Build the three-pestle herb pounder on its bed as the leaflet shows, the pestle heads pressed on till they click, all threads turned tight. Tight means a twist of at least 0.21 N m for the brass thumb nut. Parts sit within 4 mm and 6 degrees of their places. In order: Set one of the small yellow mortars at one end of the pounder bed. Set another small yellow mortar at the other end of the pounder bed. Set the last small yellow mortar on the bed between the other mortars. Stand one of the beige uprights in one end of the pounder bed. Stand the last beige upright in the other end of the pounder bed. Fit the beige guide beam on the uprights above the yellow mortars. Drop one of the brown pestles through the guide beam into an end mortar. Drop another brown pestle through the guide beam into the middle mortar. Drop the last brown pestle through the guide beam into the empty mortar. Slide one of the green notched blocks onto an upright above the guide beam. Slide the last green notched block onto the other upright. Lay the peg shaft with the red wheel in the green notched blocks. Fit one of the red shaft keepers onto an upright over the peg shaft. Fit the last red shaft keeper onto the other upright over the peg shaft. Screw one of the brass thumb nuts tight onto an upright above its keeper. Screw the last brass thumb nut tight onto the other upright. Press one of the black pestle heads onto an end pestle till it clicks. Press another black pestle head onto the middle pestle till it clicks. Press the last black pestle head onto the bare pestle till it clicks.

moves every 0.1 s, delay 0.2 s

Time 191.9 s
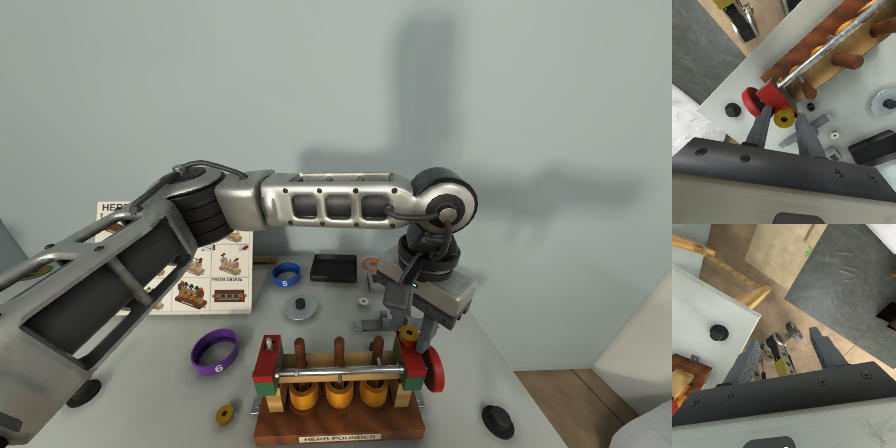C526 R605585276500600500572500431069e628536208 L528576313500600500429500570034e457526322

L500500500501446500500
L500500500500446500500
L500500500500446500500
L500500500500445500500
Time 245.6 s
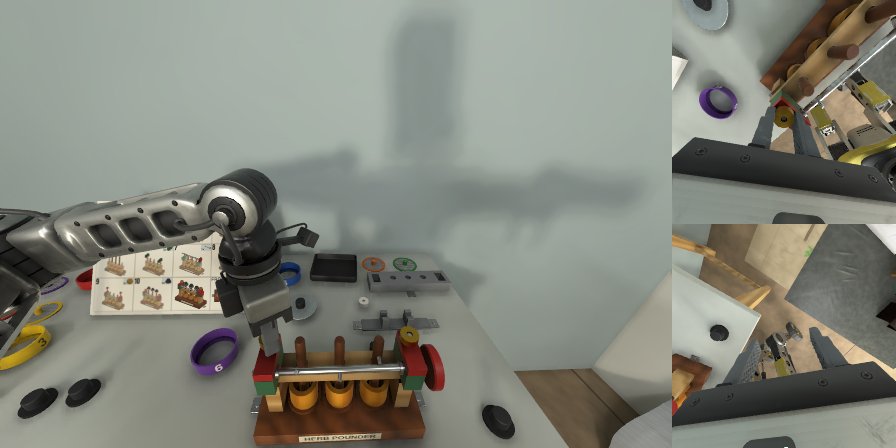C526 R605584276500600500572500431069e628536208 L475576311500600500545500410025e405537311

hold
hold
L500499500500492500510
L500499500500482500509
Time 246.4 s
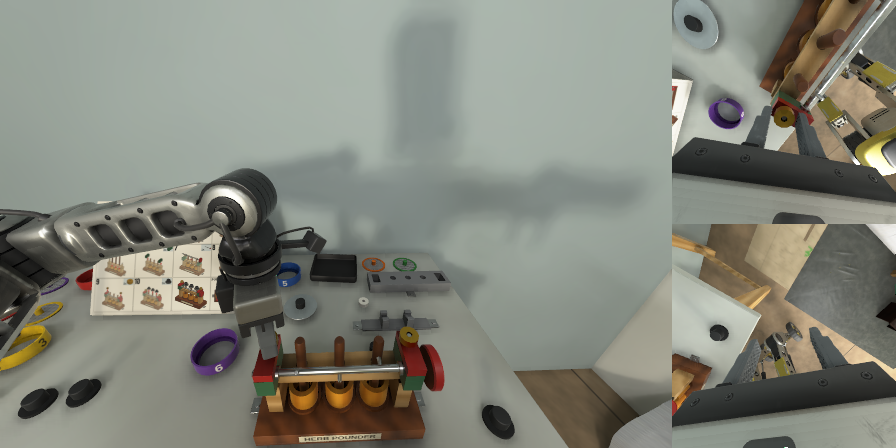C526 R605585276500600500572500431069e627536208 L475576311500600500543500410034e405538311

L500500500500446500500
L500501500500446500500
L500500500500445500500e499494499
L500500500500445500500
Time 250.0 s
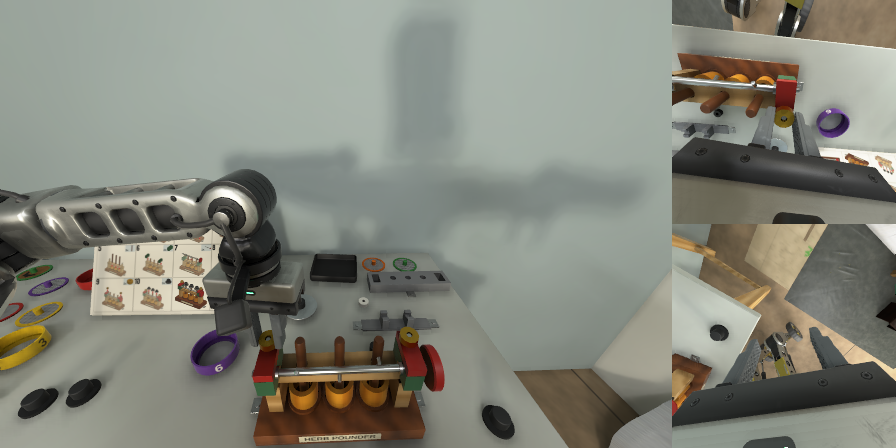C526 R605585276500600500572500431069e628536208 L475576311500600500402500521025e403530309

L500499500500554500500
L500499500500554500500
L500499500500555500500e498501500
L500499500500555499500
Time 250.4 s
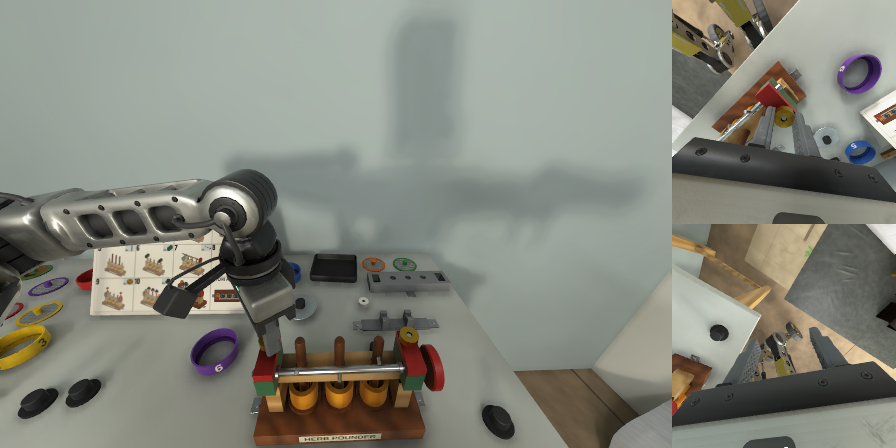C526 R605585276500600500572500431069e628536208 L475576311500600500448500585025e404532310

L500499500500554499500
L500499500500554500500
L500499500500555500500
L500499500500555500500e499501500
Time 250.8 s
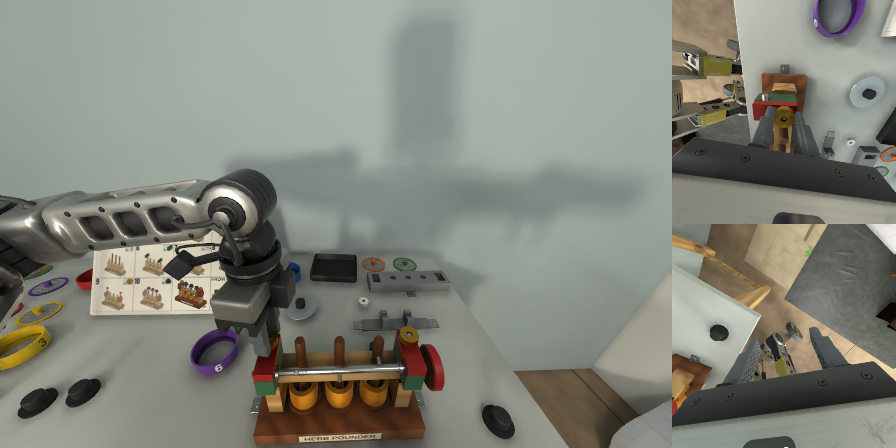C526 R605584276500600500572500431069e628536208 L475576311500600500525500597025e404533310

L500499500500555499500
L500499500500555500500
L500499500500554500500
L500499500500554500500
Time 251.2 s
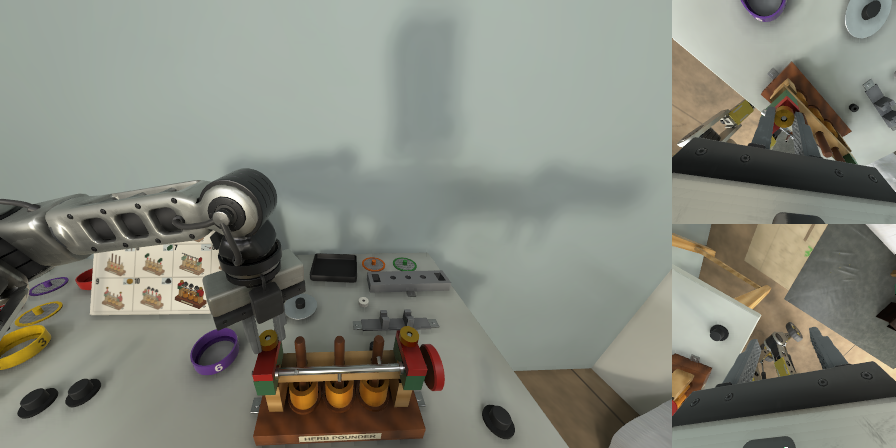C526 R605584276500600500572500431069e627536208 L475576311500600500588500548025e404534310

L500499500500555500500e499500500
L500499500500555500500
L500499500500555500500
L500499500500551500500
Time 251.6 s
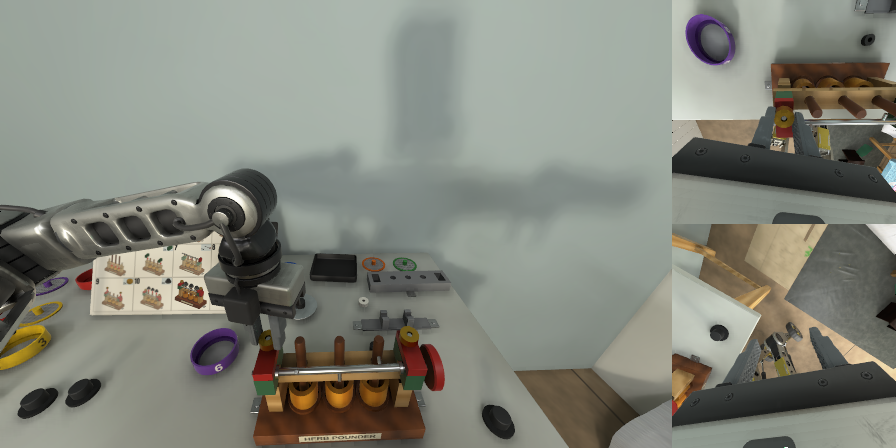C526 R605584276500600500572500431069e628536208 L475576311500600500595500469025e405536311

L500499500500532500500
L500499500500512500500
hold
hold
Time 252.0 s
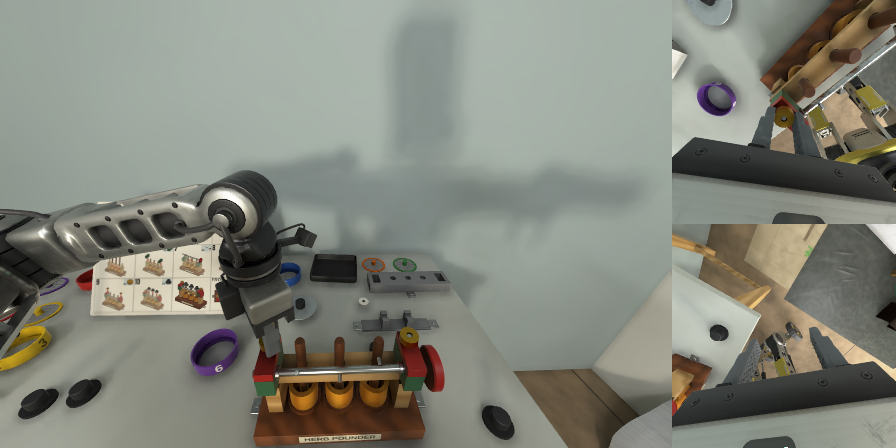C526 R605585276500600500572500431069e628536208 L475577311500600500556500417025e405538311

hold
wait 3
L500498500500523500500
L500498500500541500500
L500498500500532500500
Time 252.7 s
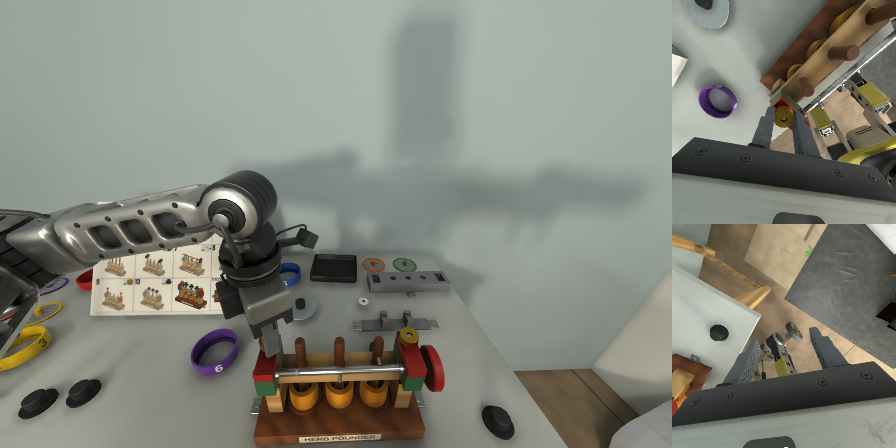C526 R605585276500600500572500431069e627536208 L475577311500600500552500414025e405538311

hold
L500499500
hold
R499501501500499500470 L500499500500502500510
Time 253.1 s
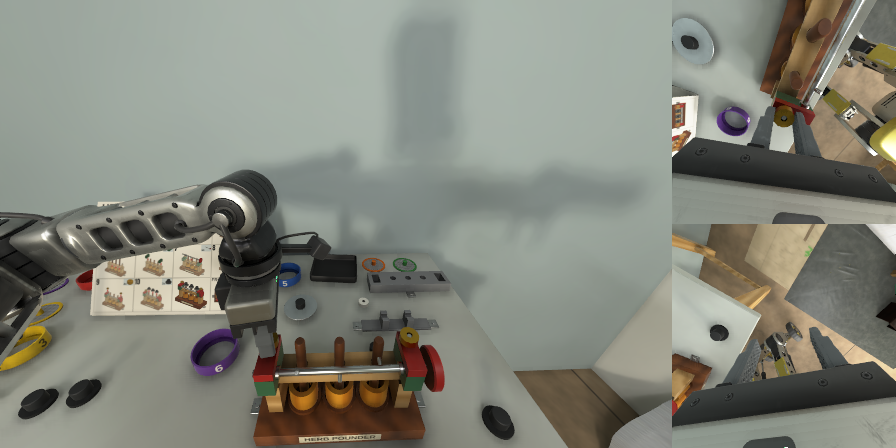C526 R605585276500600500572500431069e628536208 L475576311500600500519500402026e405539311

R492503506500498500500 L500499500500502500508
R485506512500496500500 L500498500500501500500
R476509519500492500500 L499491501500499500500
R470513524500489500500e499478539 L497484502500496500500e498489500
R466516527500487500500 L491483505500489500500
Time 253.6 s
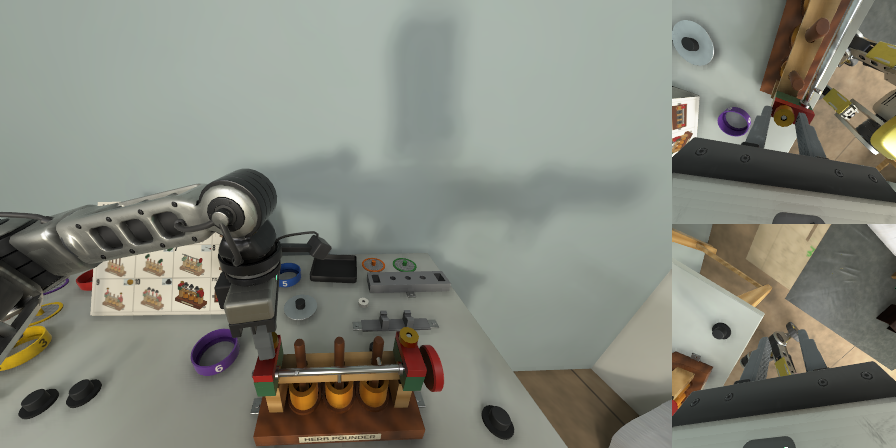C526 R601586279500600500575500433039e628533212 L475576311500600500518500402034e405539311

R464517528500485500500 L484487508500482500500
R463519528500483501500 L479491512500475500500
R465521528501483501500 L476495514500471500500
R468523526501485500500 L475500513500471500500
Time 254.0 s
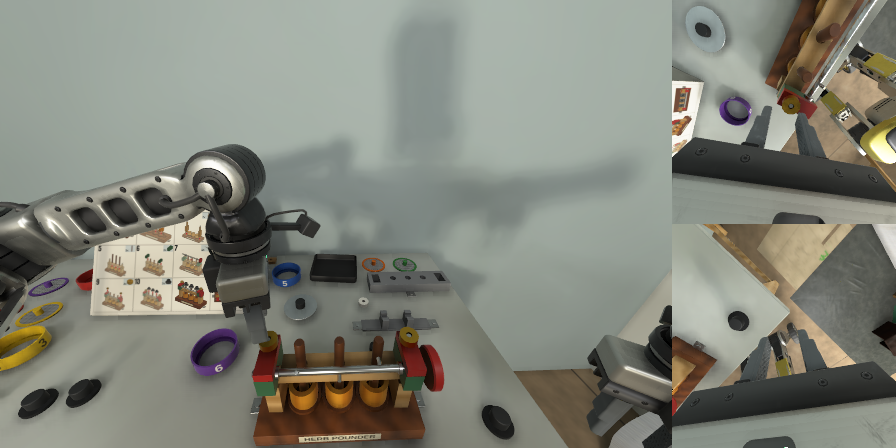C526 R587593290500600499586499449039e626524231 L471569313500600500533500406034e402535309

R472524522501487500500e483500541 L477503512500473500500
R479523517501490500500 L481505511500477501500
R487521511500493501500 L484507509500482501500
R493516506500496501500 L490508505500488500500
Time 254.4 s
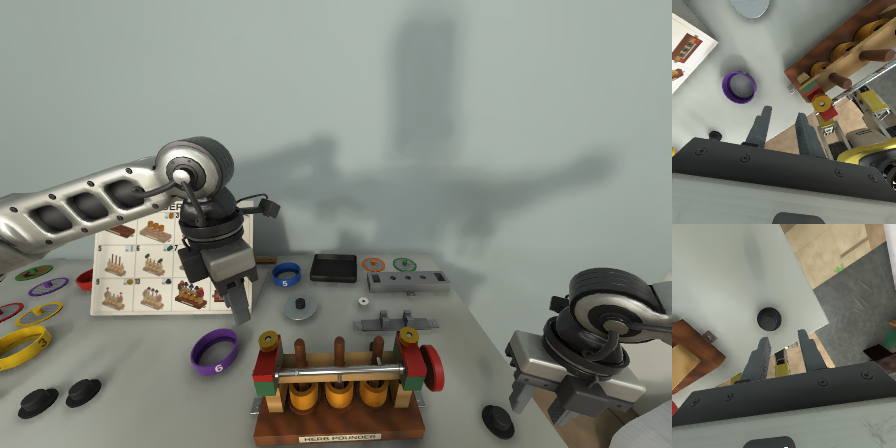C526 R573602301500600499595500469039e620523252 L461569319500600500569500427034e394535302

R498510503 L495507503500493500500
L498504501
R500501499
hold
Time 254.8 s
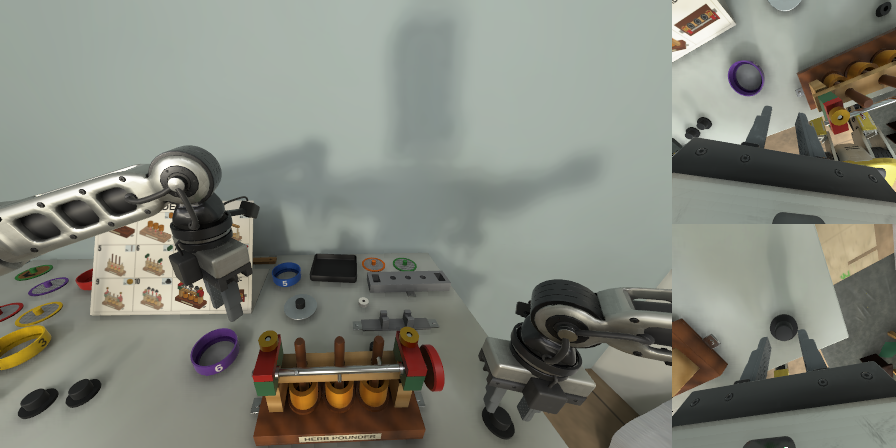C526 R569609304500600499597500476039e617526258 L456572322500600500582500442034e391536299

R500500500
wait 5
L500501500
hold
hold
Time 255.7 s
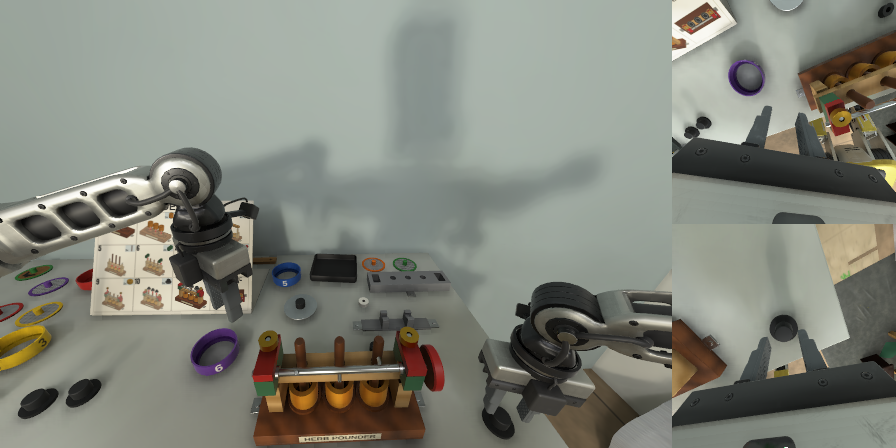C526 R569610304499600500597500476039e617526258 L456572322500600500582500443034e391537299

hold
R500509500
R500517500
R500518500
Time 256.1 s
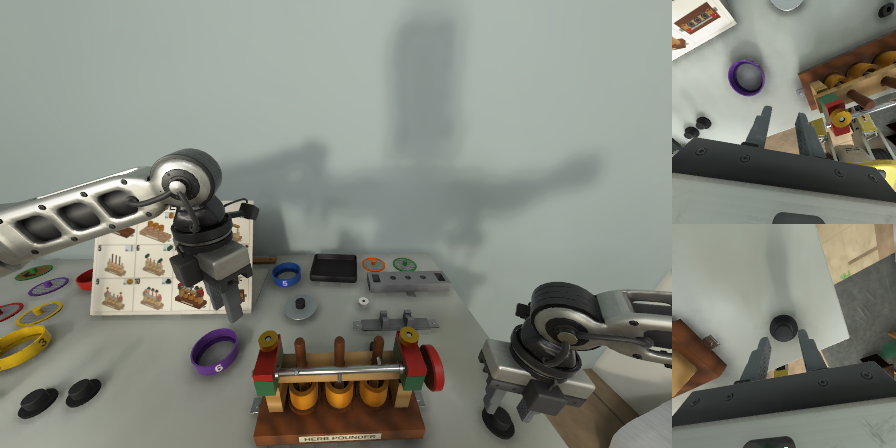C526 R569610304499600500597500476039e617526258 L456572322500600500582500443034e391537299

R500513500
R500508500
R499505500500499500461
hold
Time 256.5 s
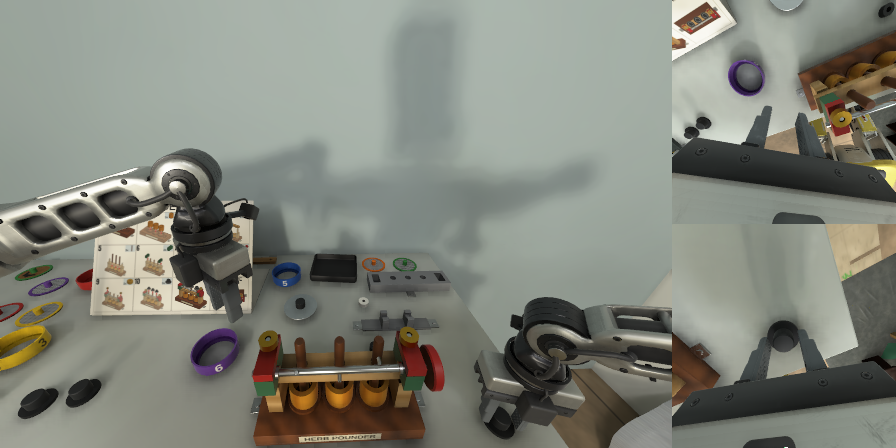C526 R569617304499600499597500476039e616529260 L456572322500600500582500443034e391537299

R500501500
hold
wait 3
R500490499
R500477499500499500500
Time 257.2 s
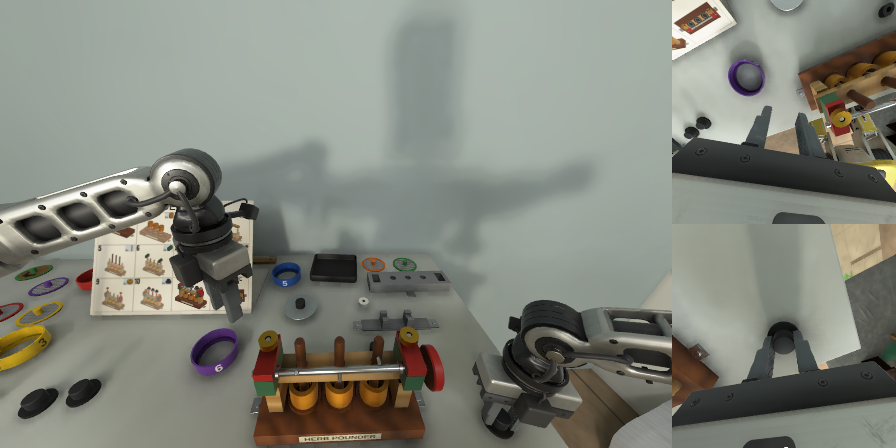C526 R569618304499600499597501477027e616530260 L456572322500600500582500443034e391537299

R499462499500496500500e502480491
R498453497500494500500e502476488
R497448494500492500500
R496447492500490500500
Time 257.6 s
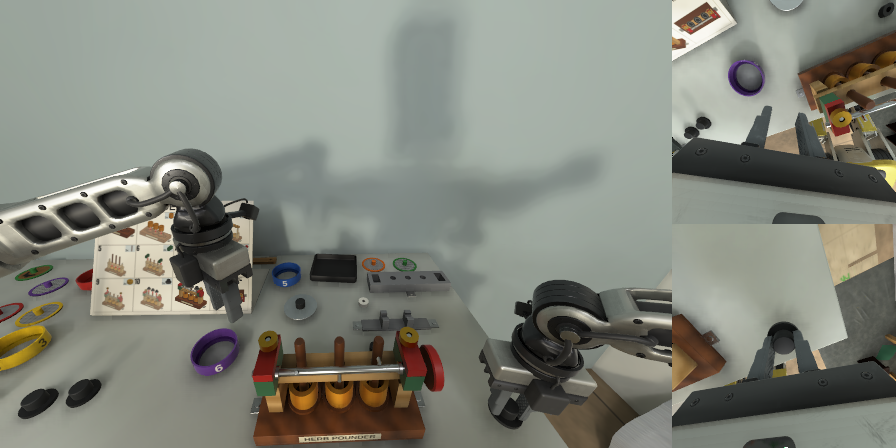C526 R569606303500600500598500481027e617525258 L456572322500600500582500443034e391537299

R494446490500489500500
R493447488499489499500
R493449487499490500500e498480488
R492453487499492500500e497480489
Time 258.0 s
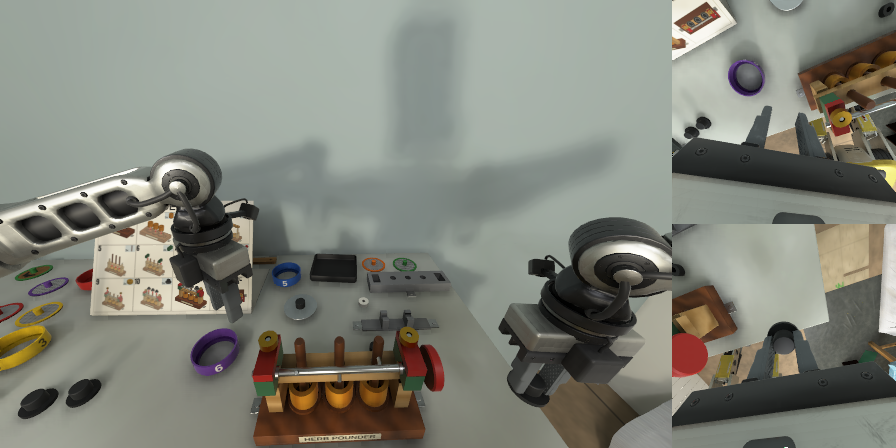C526 R567583300500600500600500495027e618516251 L456572322500600500582500443034e391537299

R493460488500494500500
R494469490500495500500
R496481492
R497490495499499500500
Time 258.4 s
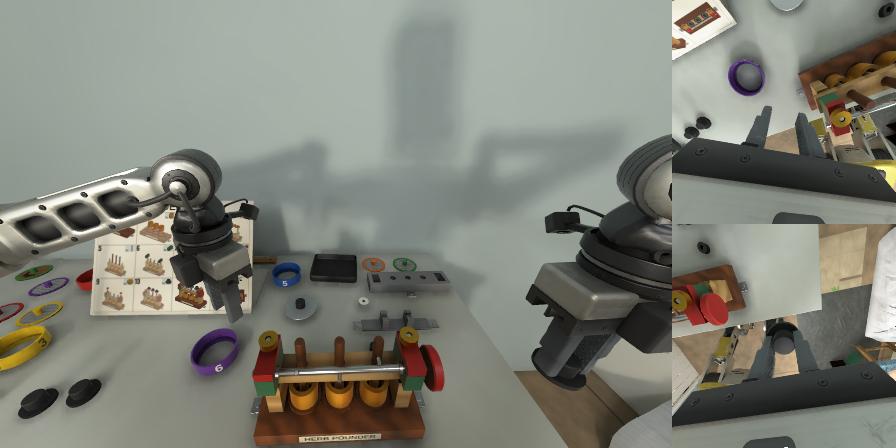C526 R564564294500600500600500507027e617508246 L456572322500600500582500443034e391537299

R498496498
R499499500500499500500
hold
hold
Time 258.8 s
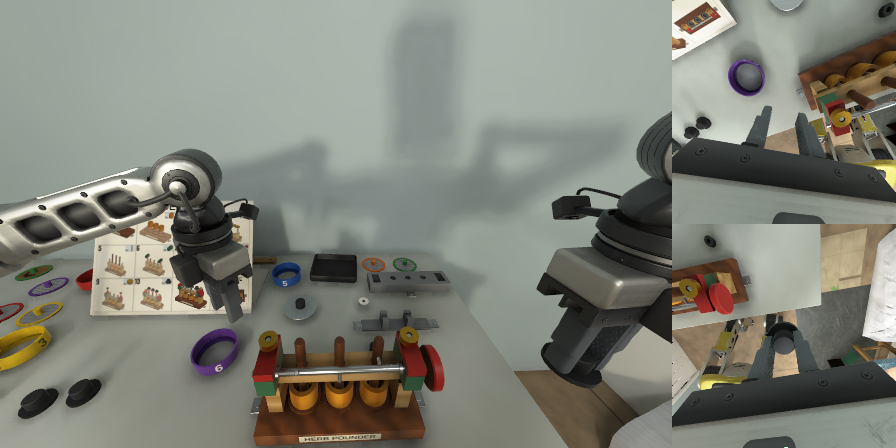C526 R563559292500600499600500509027e617507245 L456572322500600500582500443034e391537299

hold
B500500507
B500500520
B500500535
B500500548
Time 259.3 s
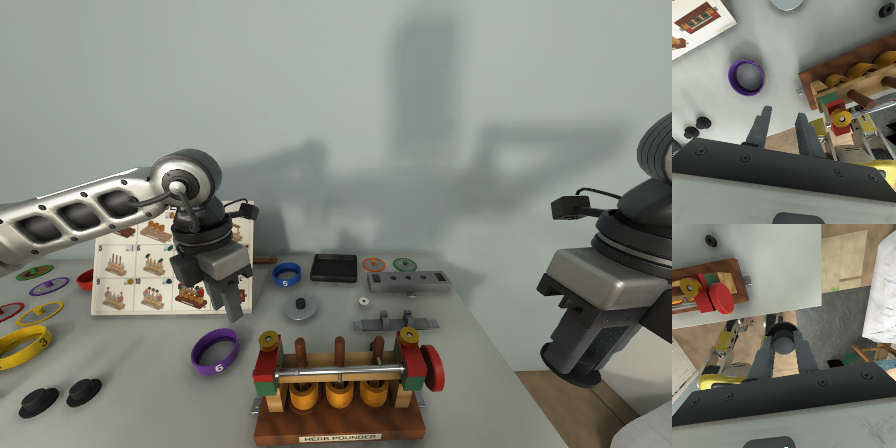C526 R563560292500600500600500509027e617507245 L456572322500600500582500443034e391537299

L499500500 B500500558
R499500500 B500500566
B500500571
B500500574
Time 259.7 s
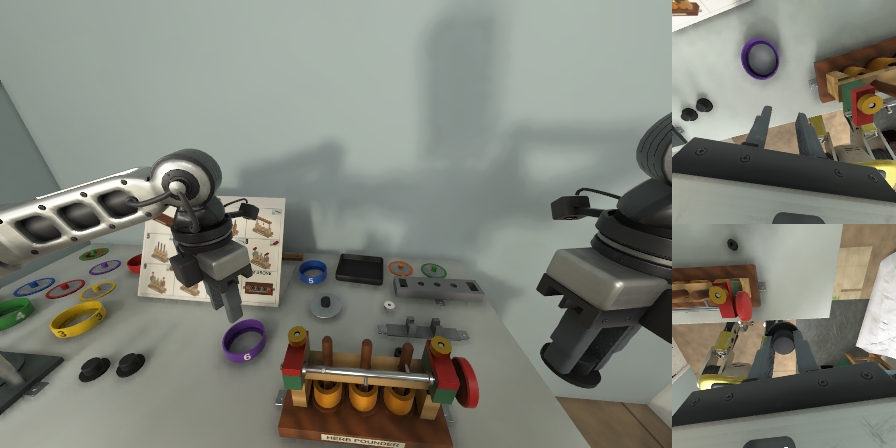C526 R563560292500600500600500509027e617507245 L456572322500600500582500443034e391537298

B500500573
B500500569
B500500561
B500500552
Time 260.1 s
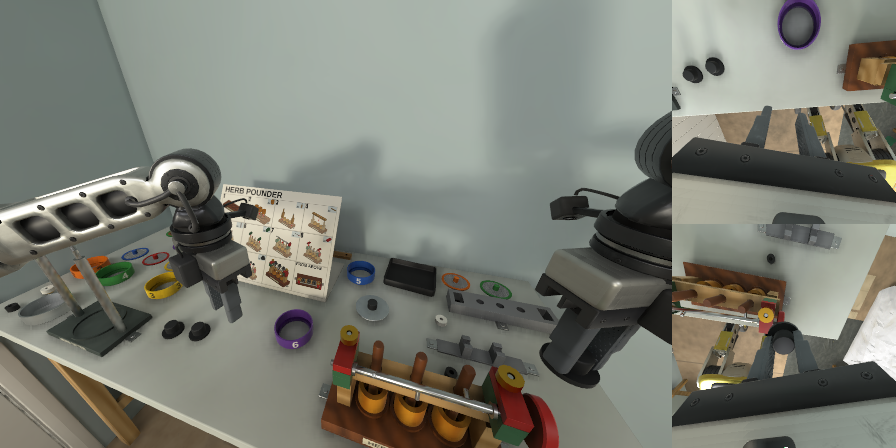C526 R562560292500600499600500509027e617507245 L456572322500600500582500443034e391537298

B500500540
R501500500 B500500527
L501500500 B500500512
hold
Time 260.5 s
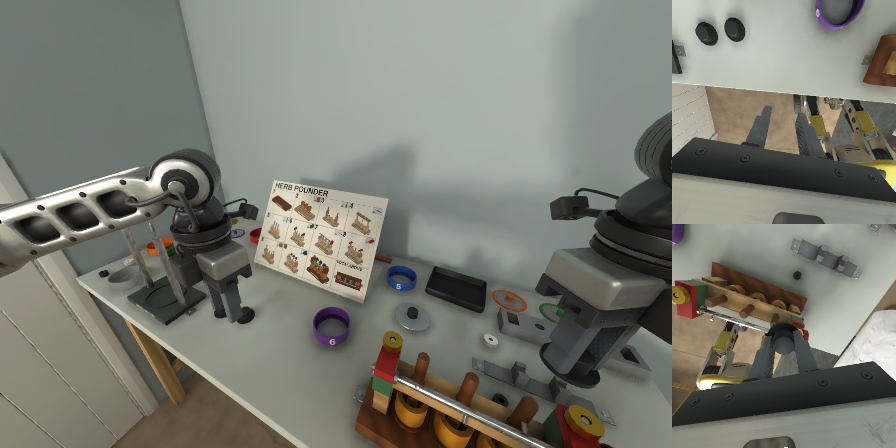C526 R562560292500600499600500509027e617506245 L456572322500600500582500443034e391537298

hold
hold
hold
R499504493500498500500
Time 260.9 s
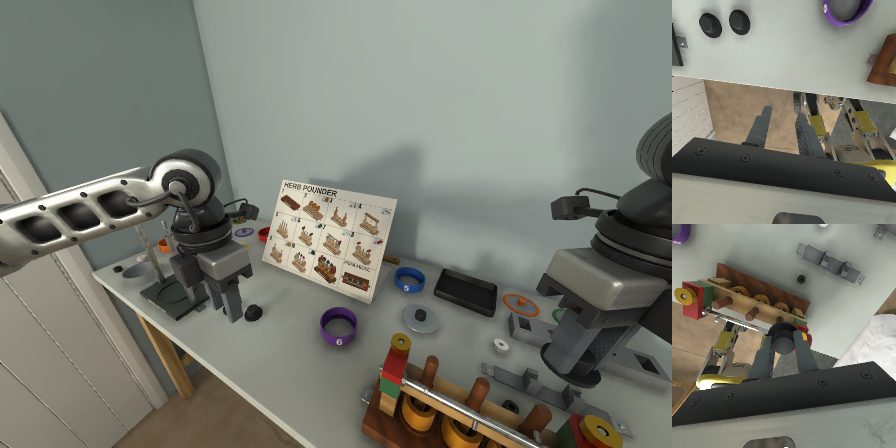C526 R563560292500600500600500509027e617507245 L456572322500600500582500443034e391537299

R499508486500495500500
R499511482500492500500
R498513482500491500500
R498514484500492500500
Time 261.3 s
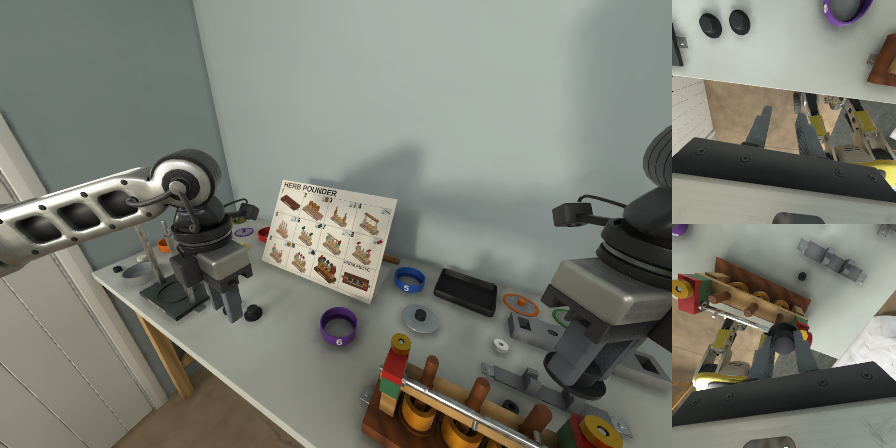C526 R562561289500600500599500513027e618508243 L456572322500600500582500443034e391537299

R499513488500493500500
R500511493
R500508497499498500500
hold
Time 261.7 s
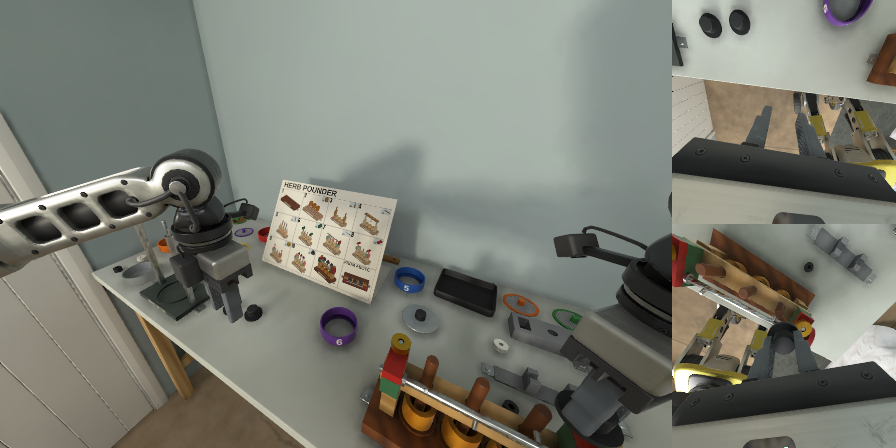C526 R562567283500600500597500525027e620511241 L456572322500600500582500443034e391537299

R500501500500499500500
hold
hold
hold
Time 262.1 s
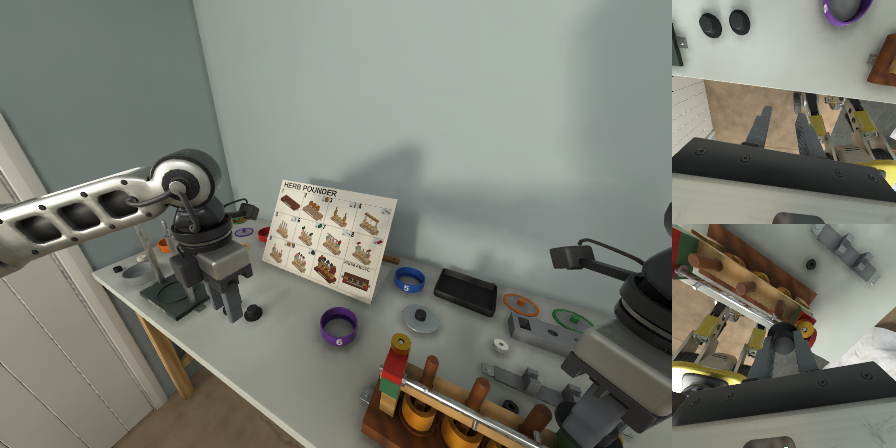C526 R562569282500600499596500527027e621512241 L456572322500600500582500443034e391537299

R498501507
R496503514
R495505517
R496507515
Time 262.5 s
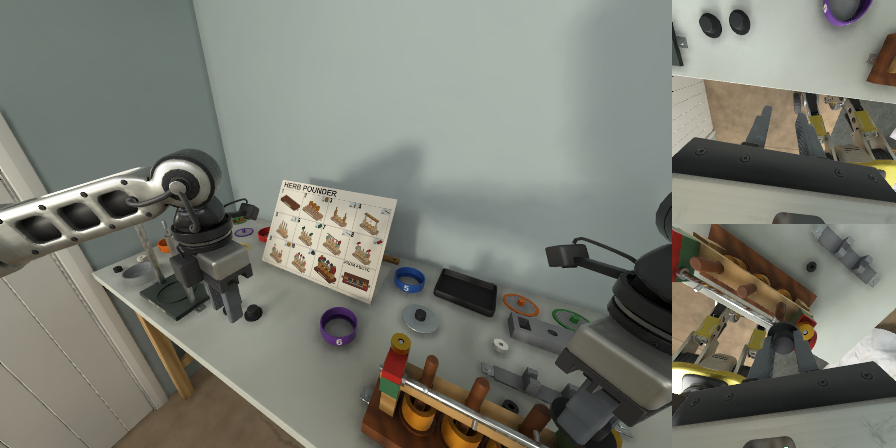C526 R561570284500600499596500527027e620512242 L456572322500600500582500443034e391537299

R498509509
R499511504
R500511501e500501501
R500511500
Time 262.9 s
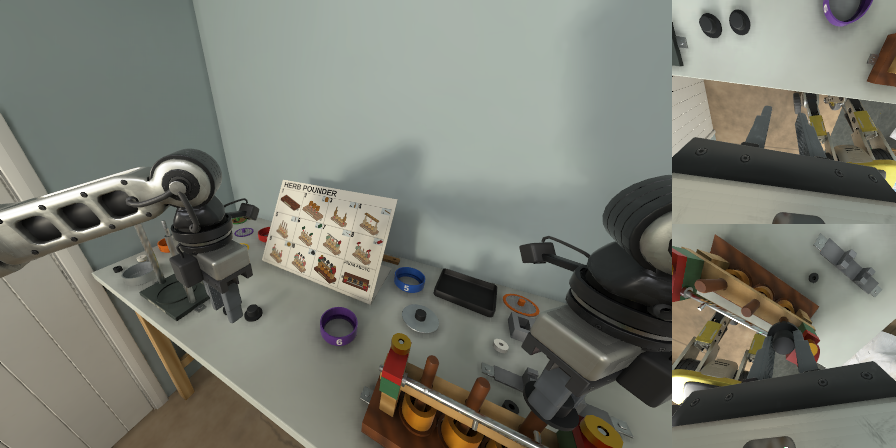C526 R560573289500600499596500527027e618512247 L456572322500600500582500443034e391537299

R500509500
R500509499
hold
R500502500
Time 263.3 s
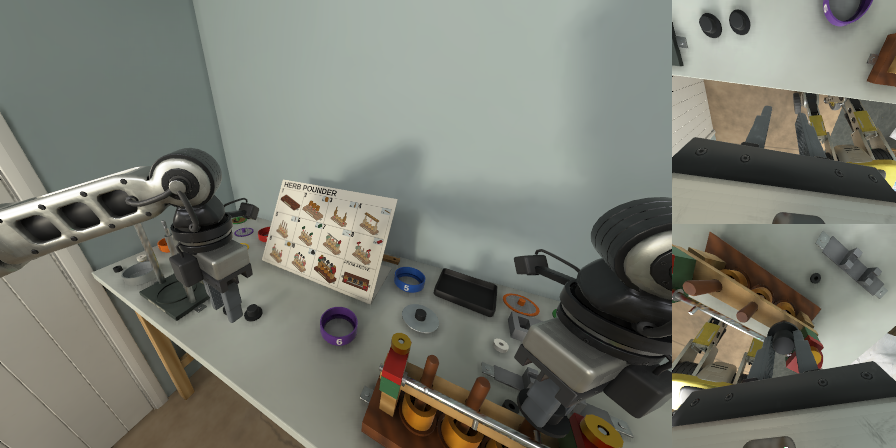C526 R560577289500600499596500527027e618513248 L456572322500600500582500443034e391537299

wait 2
R500504500
R500508500
R500511500
R501514499
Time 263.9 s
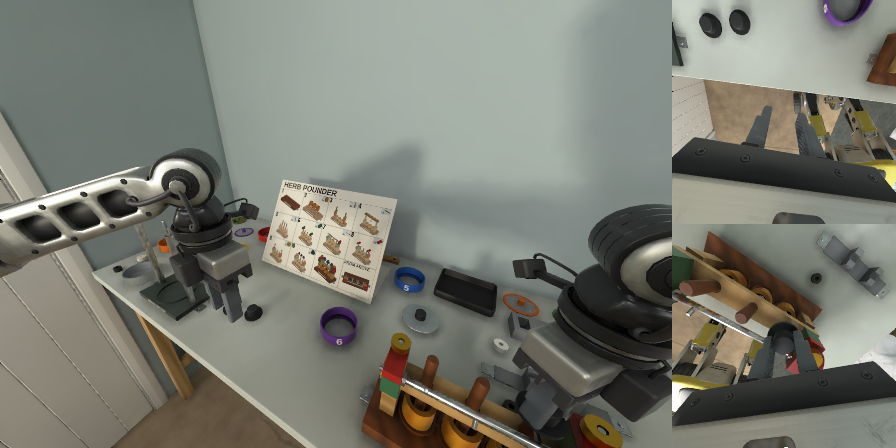C526 R560578289500600500596500527027e618513249 L456572322500600500582500443034e391537299

R501516499
R501517499
R501518500
hold
hold
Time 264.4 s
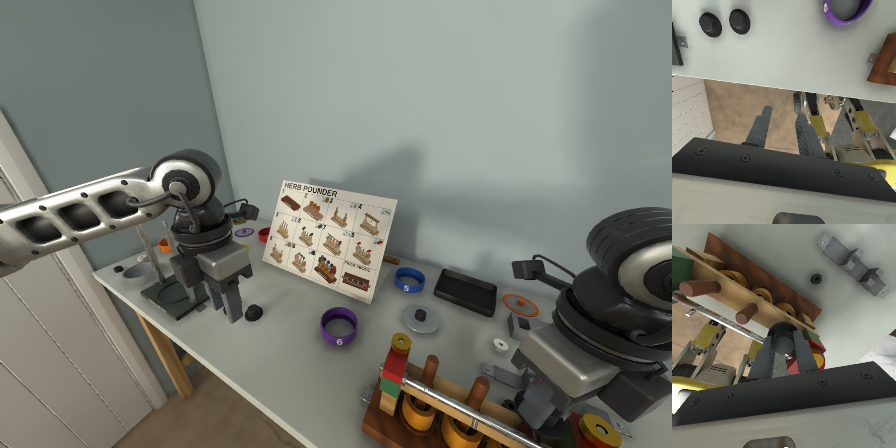C526 R560579290500600500596500527027e619514249 L456572322500600500582500443034e391537299

R501509499 L496504510500498500505
R501502499499500501510 L490508520500496500500
R501500500500500500508 L484512529500493500500
R500498500500500500500 L480516535500490500500
R500491500 L477520539500487500500
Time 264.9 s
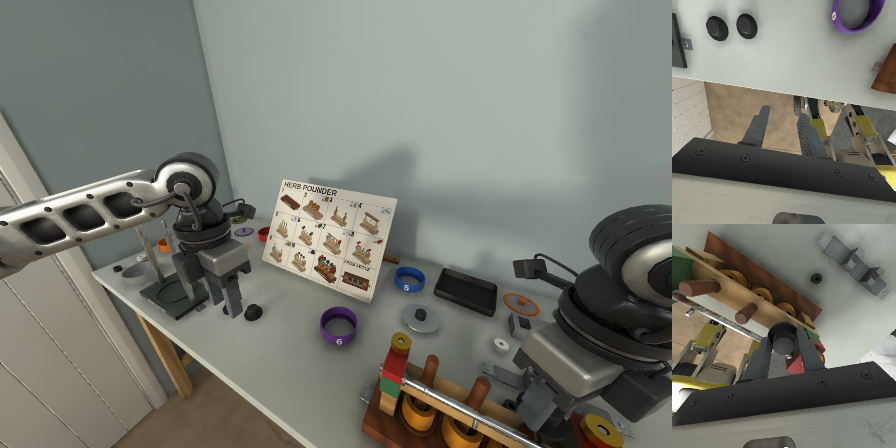C526 R560578289500600499596501527036e618514248 L453574327500600500584500446039e390537298

R501482501 L476522540500485500500
R504479501 L476524540500484500500
R510481503e502493490 L477526540501484500500
R521490508 L478528539501484500500
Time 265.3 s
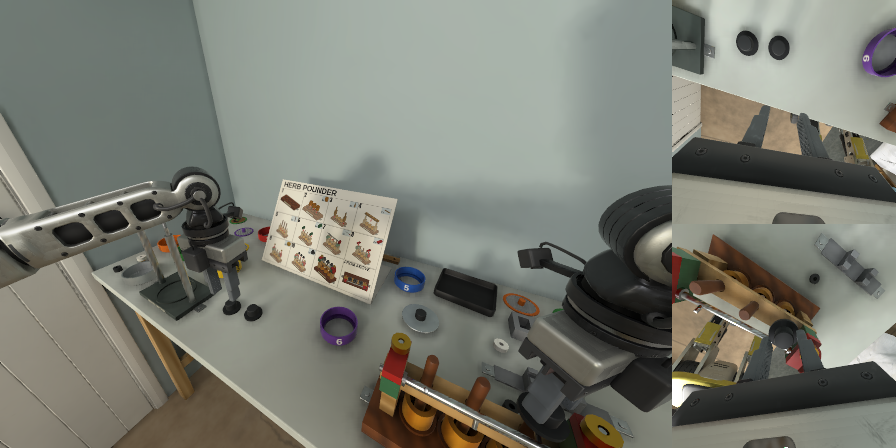C526 R560573289500600500596500527035e618513248 L443583343500600499593500464039e390540297

R531499512 L479530538501484500500
R539509514 L481532534500486501500
R541518515 L484533529500488501500
R539526514 L489531521501490500500
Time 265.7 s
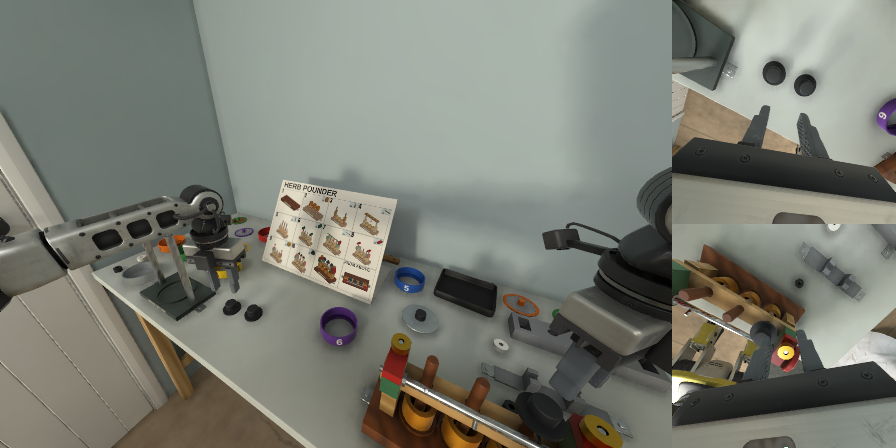C526 R570570293499600500596501527035e621513243 L434595360500600499599500487039e393543300

R534531513 L493527513501493500500
R526535510 L497520507501496500500
R519537507e503511499 L499512503501498500500
R510533503e501508502 L500506501
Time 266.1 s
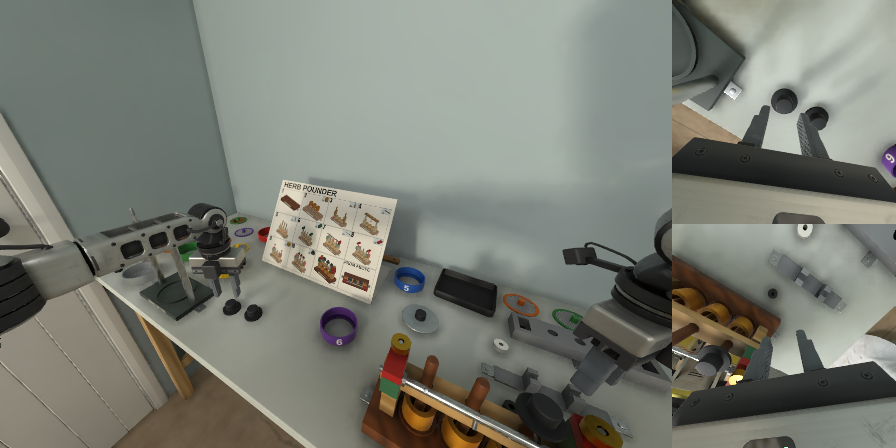C526 R586582299499600499596501527035e624521238 L429608368500600499600500500039e397548304

R504526501 L500502500
R501518501
R500511500
hold
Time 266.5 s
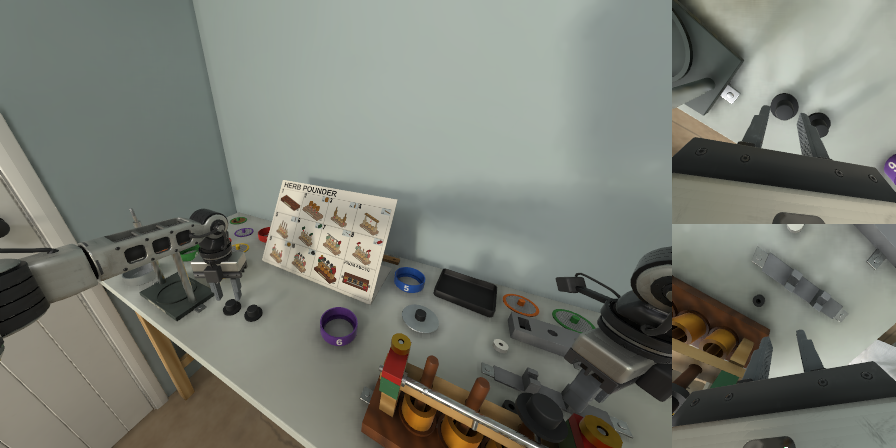C526 R590595300500600499596501527035e625525239 L429610368500600500600500501039e397549304

hold
R500500500
hold
L500501500
L500509499
L501517499
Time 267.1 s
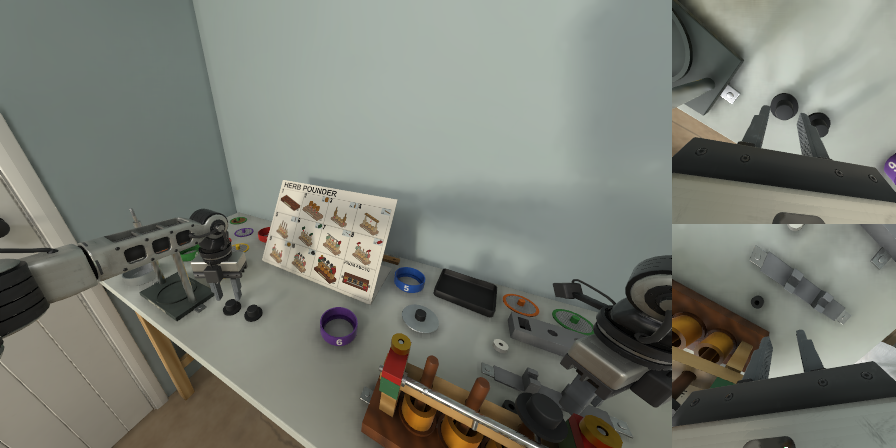C526 R590597300500600500596500527035e625526239 L429610368500600500600500501039e397549304

L501518499
L500513500
L500508500
L500505500500499500461
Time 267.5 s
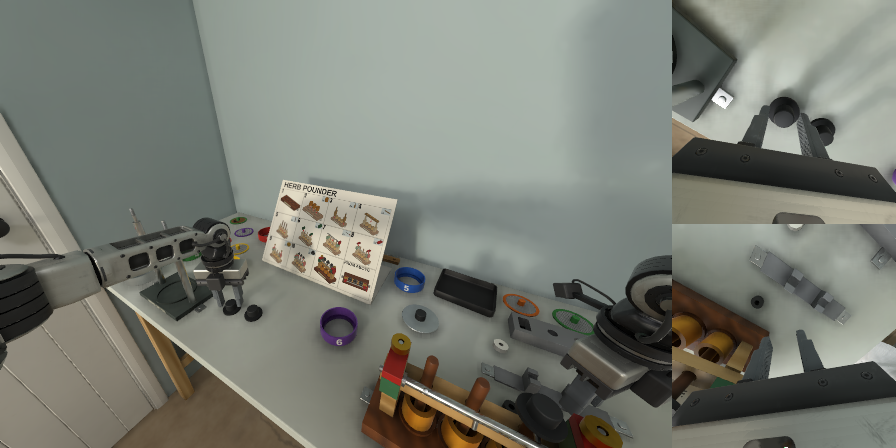C526 R590597300500600500596500527035e625526239 L429616368500600500600500501039e398551304

hold
L500501500500500500500
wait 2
L500490500
L501478499
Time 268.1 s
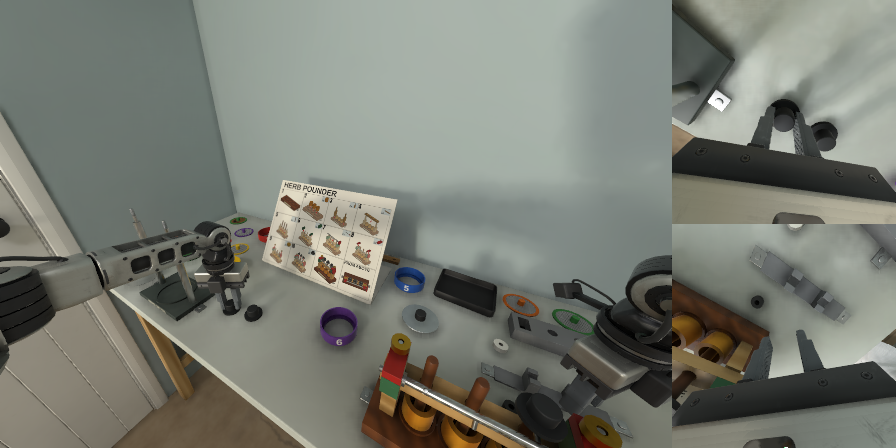C526 R590597300500600500596500527035e625526239 L429618368500600500600500501026e398552304

L504465498
L510459495
L521458489e499484502
L531462483
